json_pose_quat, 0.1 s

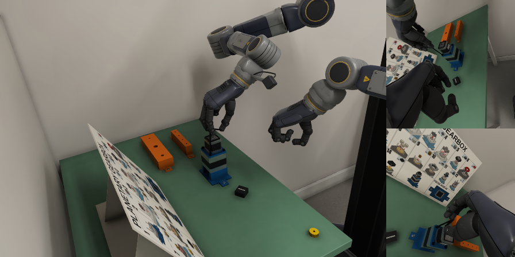R 487 -127 196, 9 -11 -99, 98 -17 11, 14, tips 10 32 125, 23 59 126, 7 62 127, -10 40 66, -22 39 60. L 359 16 170, 0 0 -100, -57 82 0, 7, tips 17 -32 106, 18 -63 108, 7 -43 74, -10 -40 66, -21 -39 59. Base. Camera 845 539 607, -35 -81 -47, -90 44 -9
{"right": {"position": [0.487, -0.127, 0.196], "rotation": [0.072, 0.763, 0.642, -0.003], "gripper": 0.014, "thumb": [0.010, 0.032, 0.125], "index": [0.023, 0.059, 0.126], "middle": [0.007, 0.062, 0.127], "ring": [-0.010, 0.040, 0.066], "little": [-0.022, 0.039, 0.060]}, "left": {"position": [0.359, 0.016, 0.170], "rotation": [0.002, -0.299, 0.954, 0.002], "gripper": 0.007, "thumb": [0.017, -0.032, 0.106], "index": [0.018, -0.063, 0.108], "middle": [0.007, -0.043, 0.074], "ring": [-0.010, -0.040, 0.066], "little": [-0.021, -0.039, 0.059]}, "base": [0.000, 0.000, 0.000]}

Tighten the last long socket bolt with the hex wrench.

{"right": {"position": [0.489, -0.126, 0.194], "rotation": [0.070, 0.722, 0.688, -0.023], "gripper": 0.000, "thumb": [0.020, 0.039, 0.124], "middle": [0.006, 0.056, 0.124], "little": [-0.021, 0.039, 0.059]}, "left": {"position": [0.359, 0.017, 0.171], "index": [0.018, -0.062, 0.108], "little": [-0.021, -0.039, 0.058]}}
